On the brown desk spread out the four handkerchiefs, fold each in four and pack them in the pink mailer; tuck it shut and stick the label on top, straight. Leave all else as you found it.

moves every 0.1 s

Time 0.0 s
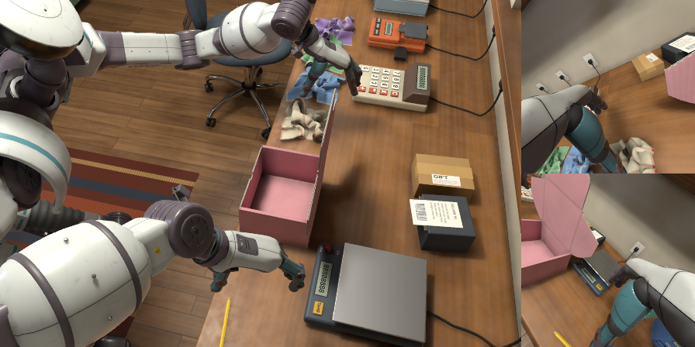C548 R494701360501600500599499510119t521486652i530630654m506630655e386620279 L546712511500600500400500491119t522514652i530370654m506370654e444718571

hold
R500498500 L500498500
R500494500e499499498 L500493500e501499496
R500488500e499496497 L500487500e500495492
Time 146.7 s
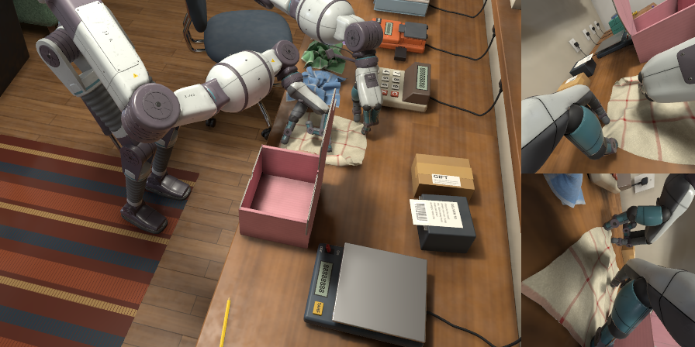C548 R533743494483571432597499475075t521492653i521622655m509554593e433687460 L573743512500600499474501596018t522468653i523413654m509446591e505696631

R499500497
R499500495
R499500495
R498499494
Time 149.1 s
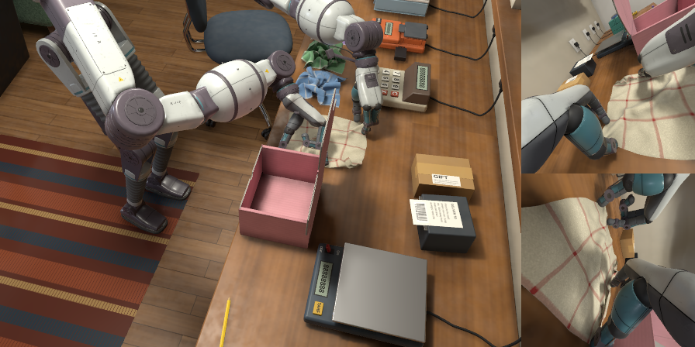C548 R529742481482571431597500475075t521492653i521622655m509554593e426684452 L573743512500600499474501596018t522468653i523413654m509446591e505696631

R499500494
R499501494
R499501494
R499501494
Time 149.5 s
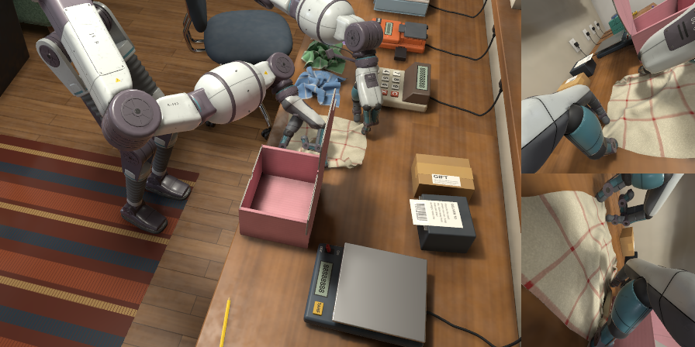C548 R528742478482571432597500475075t521492653i521622655m509554593e424683451 L573743512500600499474501596018t522468653i523413654m509446591e505696631

R499500494
R499500494
R499500494
R499501494
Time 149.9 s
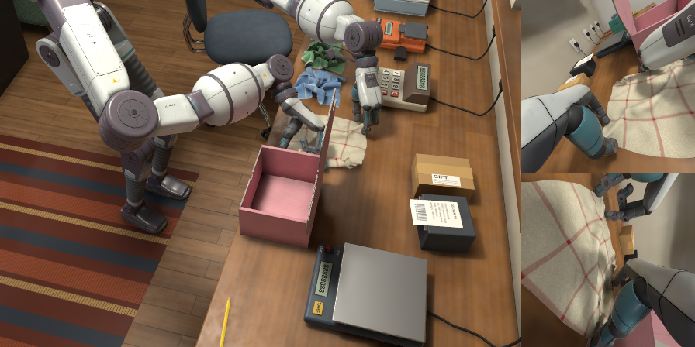C548 R528742476482571432597500475075t521492653i521622655m509554593e423683449 L573743512500600499474501596018t522468653i523413654m509446591e505696631

R499501495
R499501495
R499500494
R499500495
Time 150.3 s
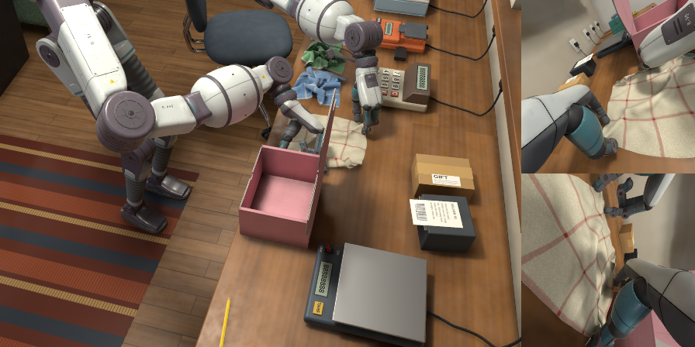C548 R527742474482571431597500475075t521492653i521622655m509554593e421682448 L573743512500600499474501596018t522468653i523413654m509446591e505696631

R500501496
hold
hold
hold
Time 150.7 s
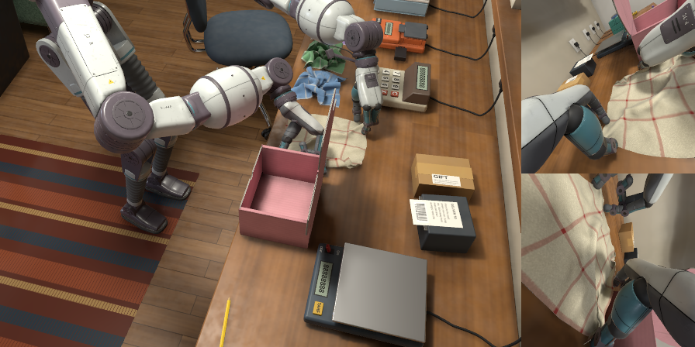C548 R527742473482571431597500475075t521492653i521622655m509554593e421682448 L573743512500600499474501596018t522468653i523413654m509446591e505696631

R500496500 L500501500t500501500
R500491501e503495497 L500498500t500504500i499497501m500500501
R501484502e504492497 L500492500t500509500i499493501
R501479504501501499500t500502500i500501499e504492497 L499486499t500503500i499500500m500499502
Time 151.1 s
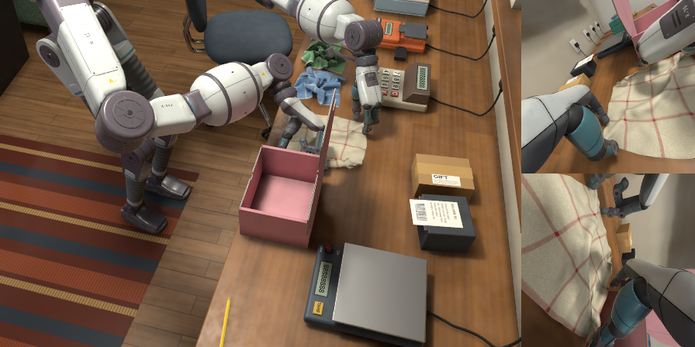C548 R527738473483571432597499475075t521493653i521622655m509554593e421681447 L573741512500600499474501596026t521474654i522408655m509446592e505696632

R500477508505501498500t500506500i500497499 L498481496497503499500t500503500i500499500
R498481513510500497500t500508500i500494499 L495482490495507499500t500505500i500496500
R497483520514500497500t500510500i500492499 L493481481493509499500t500508500i500492500
R495486527516500497500t500510500i500492500 L490482472493509499500
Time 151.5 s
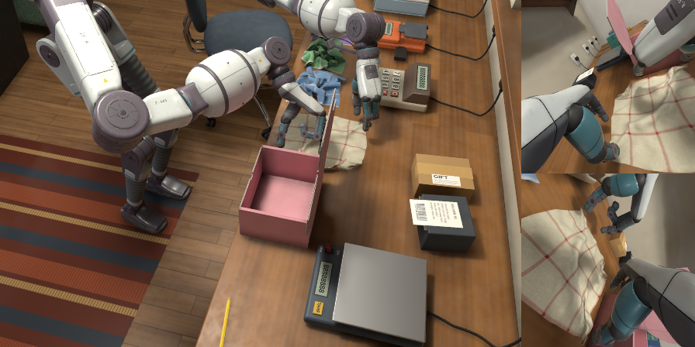C548 R527730481486581443597499475060t522503653i521613655m509554593e420679445 L571733506501600491483509598035t521480654i522404655m509445593e506695631

R495490531516501496500t500510500i500491500 L488487469493510499500
R497493531515501496500t500510500i500495500e495507502 L488490470493510499500
R498497530516500496500t500510500i500494500e494507502 L490495474493507499500
R500499527516500496500t500503500e492508502 L491500478494504499500
